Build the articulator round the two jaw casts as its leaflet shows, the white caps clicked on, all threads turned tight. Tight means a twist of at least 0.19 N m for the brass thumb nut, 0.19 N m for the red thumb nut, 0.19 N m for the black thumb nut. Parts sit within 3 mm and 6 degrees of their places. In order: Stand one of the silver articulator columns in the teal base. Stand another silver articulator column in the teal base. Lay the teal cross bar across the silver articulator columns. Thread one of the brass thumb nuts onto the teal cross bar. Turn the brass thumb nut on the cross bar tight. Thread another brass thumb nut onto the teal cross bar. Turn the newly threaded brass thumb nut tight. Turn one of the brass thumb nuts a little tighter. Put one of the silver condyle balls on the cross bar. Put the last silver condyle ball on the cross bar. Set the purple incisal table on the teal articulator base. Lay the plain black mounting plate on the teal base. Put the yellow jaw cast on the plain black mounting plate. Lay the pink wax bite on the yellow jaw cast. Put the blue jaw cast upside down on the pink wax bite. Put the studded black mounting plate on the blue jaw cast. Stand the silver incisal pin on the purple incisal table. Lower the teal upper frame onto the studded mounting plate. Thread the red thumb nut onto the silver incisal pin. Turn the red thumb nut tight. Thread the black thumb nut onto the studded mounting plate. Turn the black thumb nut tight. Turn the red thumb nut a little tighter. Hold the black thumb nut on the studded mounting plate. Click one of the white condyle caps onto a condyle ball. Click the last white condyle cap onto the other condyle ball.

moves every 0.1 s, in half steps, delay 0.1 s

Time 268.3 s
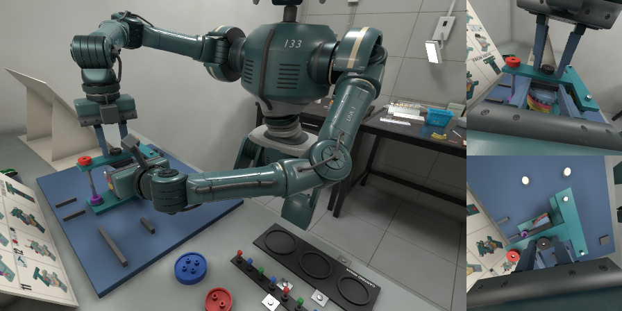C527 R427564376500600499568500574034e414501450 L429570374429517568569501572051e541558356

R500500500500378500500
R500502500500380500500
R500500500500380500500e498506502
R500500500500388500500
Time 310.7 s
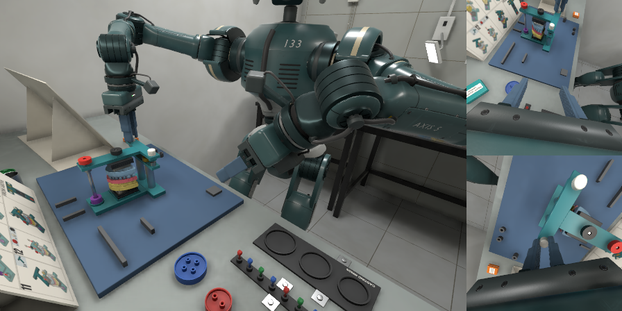C527 R428564397500600499492499400017e409499470 L496553344443571542559501580064e599529338

hold
hold
hold
hold
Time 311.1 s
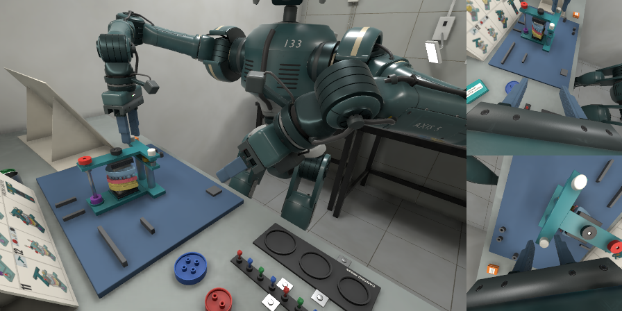C527 R428564397500600499492499400049e409499470 L496553344443571542559501580064e599529338

hold
R498490500
R496472502
R481448512
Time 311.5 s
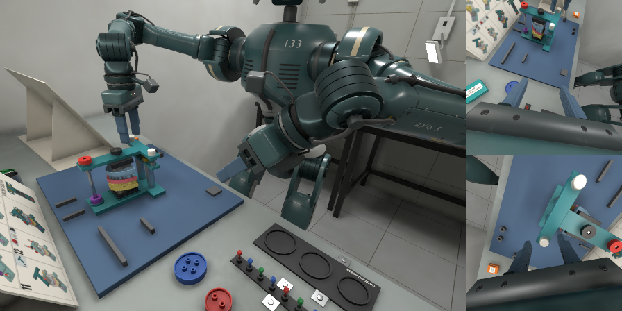C527 R427561398500600499492499400051e410499471 L496553344443571542559500580064e599529338

R457430531
R448436538
R455462533
R470486521
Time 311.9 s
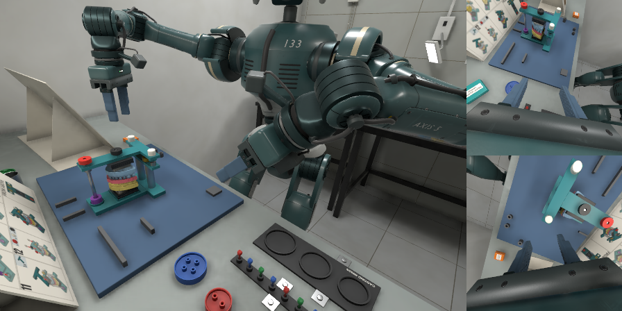C527 R418549404500600499492499400051e409497479 L496553344443571542559501580064e599529338

hold
hold
hold
R500500500
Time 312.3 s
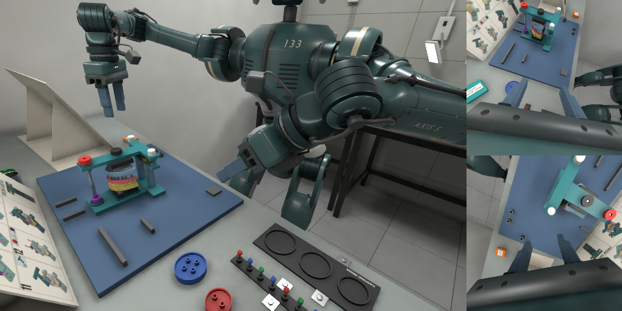C527 R417549405500600499492499400051e409497481 L496553344443571542559501581064e599529338

hold
hold
hold
hold
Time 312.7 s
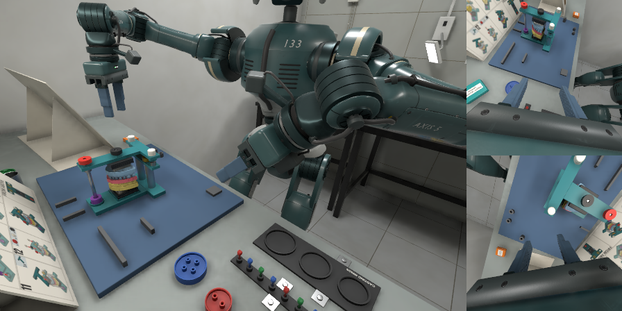C527 R417549405500600499492499400051e409497481 L496553344443571542559501580064e599529338

hold
hold
hold
